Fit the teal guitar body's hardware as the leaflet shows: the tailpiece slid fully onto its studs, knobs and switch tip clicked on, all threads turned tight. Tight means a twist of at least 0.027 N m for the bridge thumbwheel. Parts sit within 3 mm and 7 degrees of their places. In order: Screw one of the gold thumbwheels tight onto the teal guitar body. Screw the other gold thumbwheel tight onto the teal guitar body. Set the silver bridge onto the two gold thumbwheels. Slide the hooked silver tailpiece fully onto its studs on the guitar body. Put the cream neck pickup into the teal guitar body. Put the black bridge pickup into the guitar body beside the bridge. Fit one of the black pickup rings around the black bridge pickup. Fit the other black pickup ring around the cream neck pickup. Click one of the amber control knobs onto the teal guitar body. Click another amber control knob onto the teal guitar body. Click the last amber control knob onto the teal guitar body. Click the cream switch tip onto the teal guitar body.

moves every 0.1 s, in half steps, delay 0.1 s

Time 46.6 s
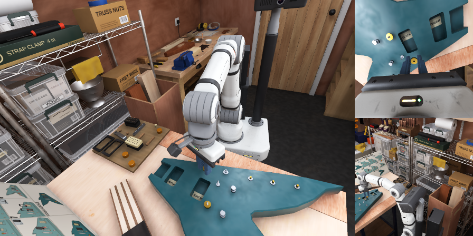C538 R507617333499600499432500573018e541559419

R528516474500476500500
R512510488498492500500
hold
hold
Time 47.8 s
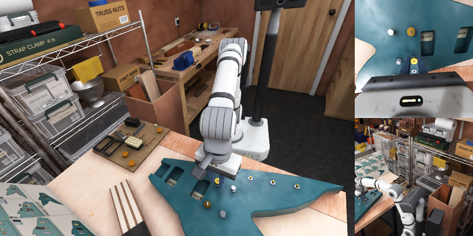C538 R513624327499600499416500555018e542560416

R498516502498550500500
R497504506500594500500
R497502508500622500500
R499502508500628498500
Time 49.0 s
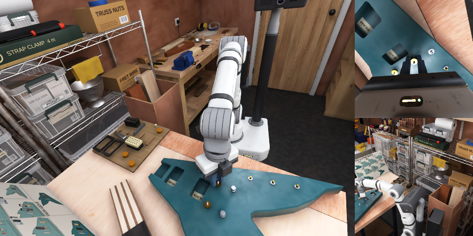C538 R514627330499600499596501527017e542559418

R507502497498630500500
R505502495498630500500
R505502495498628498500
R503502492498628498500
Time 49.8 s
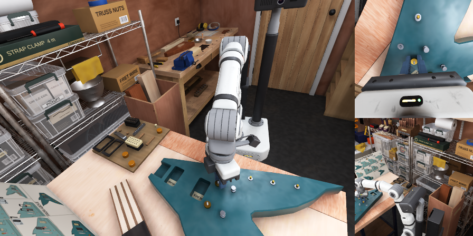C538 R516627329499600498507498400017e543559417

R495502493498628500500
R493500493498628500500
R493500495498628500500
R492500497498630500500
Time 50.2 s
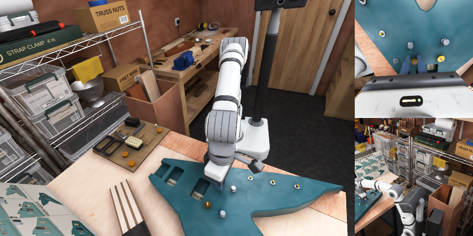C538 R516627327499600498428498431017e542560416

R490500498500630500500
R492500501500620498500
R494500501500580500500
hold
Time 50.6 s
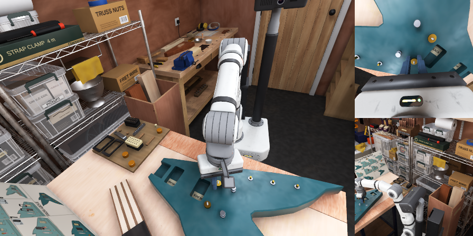C538 R515627327499600498400499497017e542560416

hold
hold
R500500502500500500510
R500500502500500500508
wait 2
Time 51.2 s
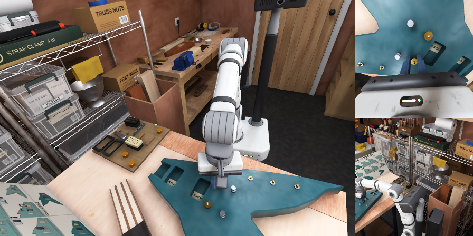C538 R514627327499600498400499503021e542560416

hold
hold
R500500500500476500500
R504500503500430500500
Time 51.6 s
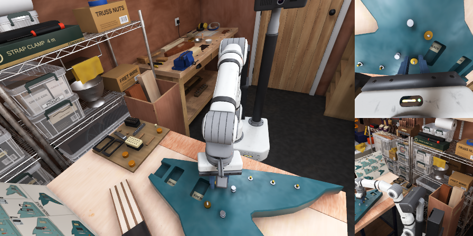C538 R514627327499600498400499503025e542560416

R506500503502392500500
R505500505502378502500
R503500505500376502500
R501500506500376500500
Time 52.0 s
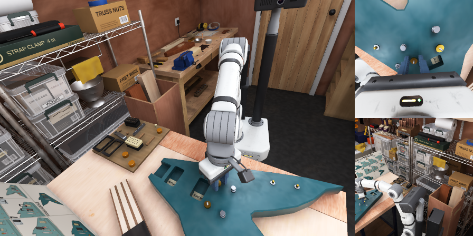C538 R515627327498600498423498436025e542560416

R501498506500376500500
R499500504502376500500
R499498504500376502500
R497500504500376502500
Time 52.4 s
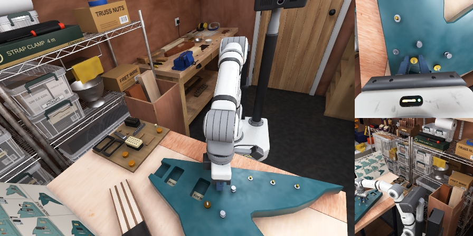C538 R515627328499600498509498400025e543559417

R497500504500378502500
R497500504502378502500
R498500502502376502500
R498500502502376500500
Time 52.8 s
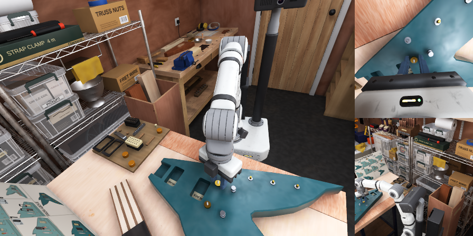C538 R515627329498600498581500441025e543559418

R496500499502376500500
R496500497502376502500
R498498498500376502500
R500498498500376502500
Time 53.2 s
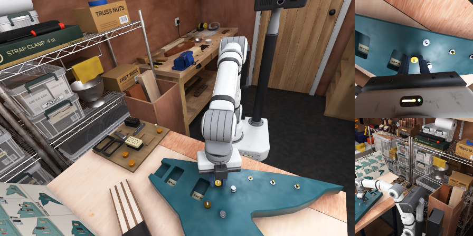C538 R514627329499600498597502523025e542559417

R498500500500376500500
R500500498502376502500
R500500498502376502500
R502498498500376502500
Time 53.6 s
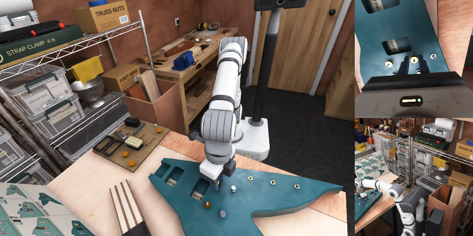C538 R514627328498600498546502589025e542559417

R500500500500402500500
R500500502500448500500
R500500500
hold
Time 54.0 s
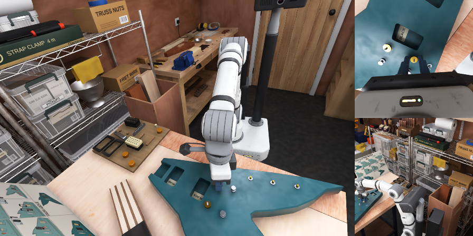C538 R514627328499600498503502600025e542559417

hold
R500500500500500500490
hold
hold
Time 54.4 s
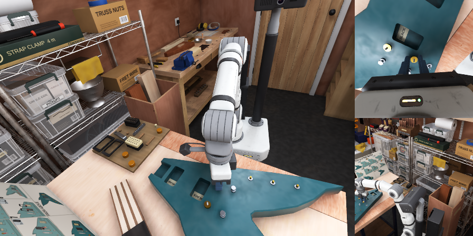C538 R514627328499600498503502600019e542559417

hold
R500500500500508500500
R500500500500548500500
R500500500500592500500
R500500500498618500500
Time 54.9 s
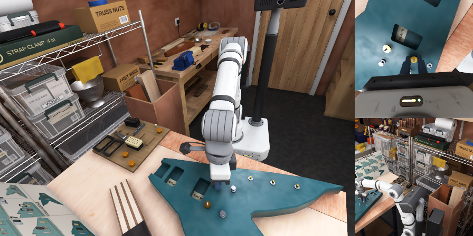C538 R514627328499600498515502599018e542559417

R500500500498622500500
R500500498498624498500
R500500498500624498500
R500498498498624498500
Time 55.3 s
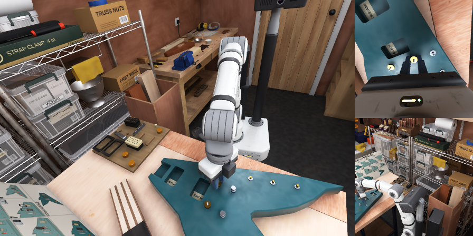C538 R514627329498600498583502556018e542559417

R500498498498624500500
R498498498498624500500
R498498498498624498500
R498498498498624498500
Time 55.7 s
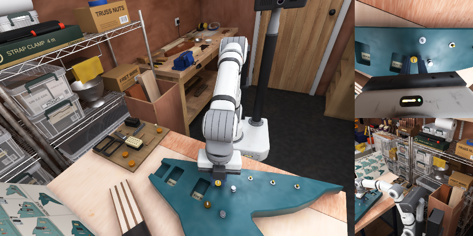C538 R515627329498600498593501463018e542559417

R498498498498624500500
R498498498500624500500
R498498500498624500500
R498498500498624500500
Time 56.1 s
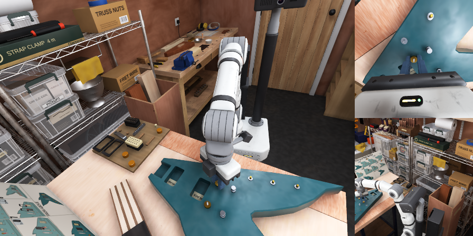C538 R515627329499600499533499406018e542559417

R498498500498624500500
R498498500498624500500
R498498500498624500500
R498498500498624500500
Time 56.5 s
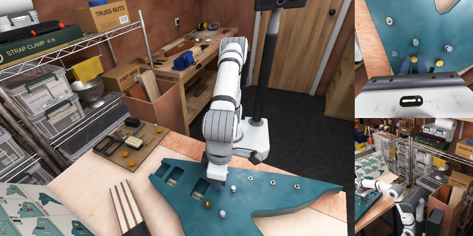C538 R515627328499600498450498413018e542559417

R498498500498624498500
R498498500498624498500
R498498500500616500500
R498498500500576500500
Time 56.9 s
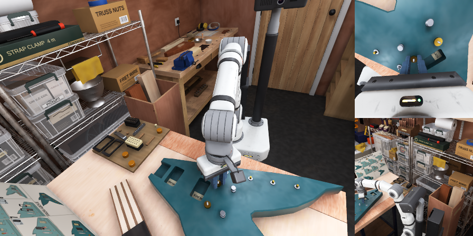C538 R515627328499600498404499470018e542559417

hold
hold
hold
R500498500500500500507
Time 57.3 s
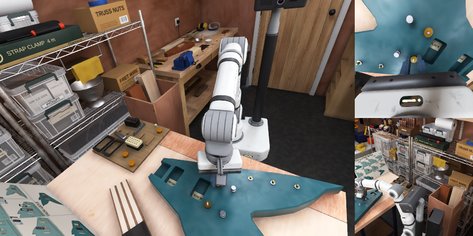C538 R514627328499600498400499504018e542559417

hold
hold
hold
R500500500500474502500
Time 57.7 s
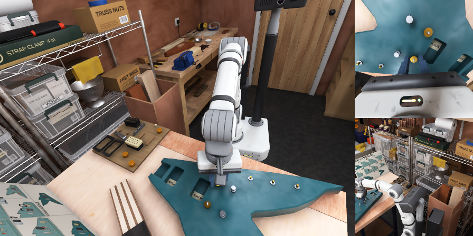C538 R514627328499600498400499504025e542559417

R500500502500428502500
R500500502500392502500
R500500500502378500500
R500500500502376500500
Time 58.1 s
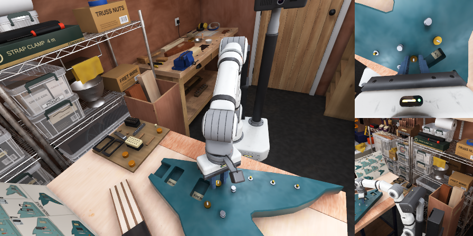C538 R514627328498600498417498445025e542559417

R500500500502376500500
R500500502500376500500
R500500500500376500500
R500500500500376502500
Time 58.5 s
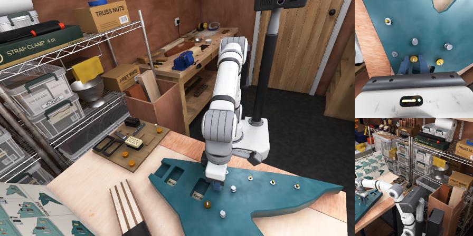C538 R514627328499600498488498401025e542559417

R500498500500376502500
R500498500500376502500
R500500500502376500500
R500500500502376500500
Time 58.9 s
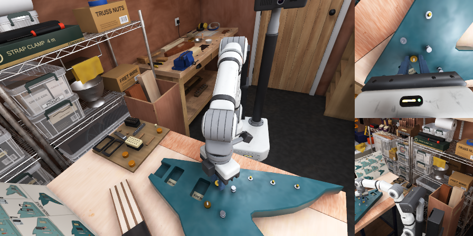C538 R514627328499600498567499426025e542559417

R500500500502376502500
R500500500500378502500
R500500500500378502500
R500498500502376500500
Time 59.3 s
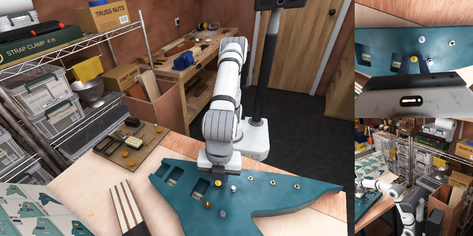C538 R514627328499600498600501501025e542559417

R500498500502376502500
R500500500500376502500
R500500502500376500500
R500500502502376500500
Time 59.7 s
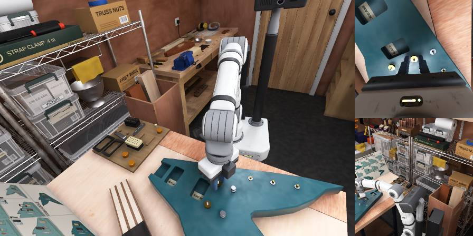C538 R514627328499600498572503569025e542559417

R500500500502376502500
R500500500500402502500
R500498500500448500500
R500500500500484500500
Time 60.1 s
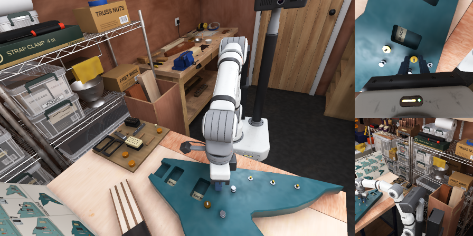C538 R514627328498600498506502600025e542559417

hold
hold
R500498500500500500491
hold
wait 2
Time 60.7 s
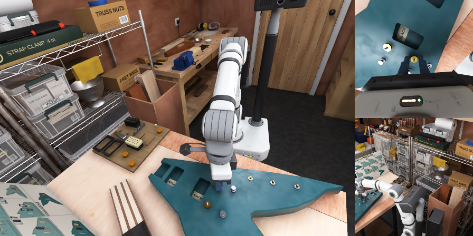C538 R514627328499600498503502600025e542559417

hold
hold
hold
hold
R500500500500508500497
